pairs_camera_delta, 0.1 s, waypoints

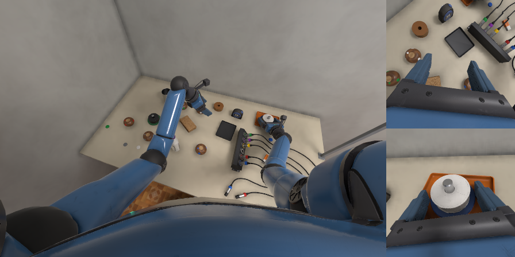R 497 -58 983, 3 -52 85, 100 3 -2, 94. L 69 -111 771, 55 29 78, 28 82 -50, 75. Base. Camera 831, 0 -52 -85

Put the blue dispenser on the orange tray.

R: position x=-2 y=+7 z=-67 rotation rx=+0.1 ry=+0.6 rz=+0.7 | L: position x=+0 y=+0 z=+0 rotation rx=-0.4 ry=+0.4 rz=+0.0 | base forward=+0 left=+0 turn_left=+0.0
